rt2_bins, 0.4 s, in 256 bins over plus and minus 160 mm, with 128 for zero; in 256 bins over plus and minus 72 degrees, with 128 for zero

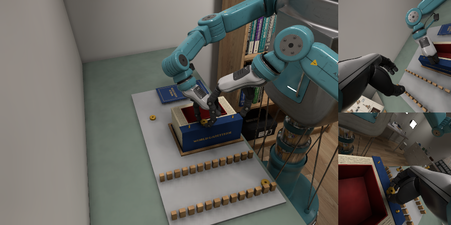R 479 53 131, 0 0 -100, -56 83 0, 20, tips 15 29 125, 24 64 125, 6 64 126. L 482 230 311, 0 0 -100, -90 43 0, 46, tips 15 -16 124, 24 -77 125, 7 -77 125. Base. Camera 756 698 748, -18 -75 -64, -96 28 -5

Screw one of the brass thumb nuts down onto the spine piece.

0 128 128 128 128 128 98 250 129 141 124 127 120 126 128 122 126 128 128 128 128 128 128 134 128 128 128 128 128 128 128 128 128 128 128 128
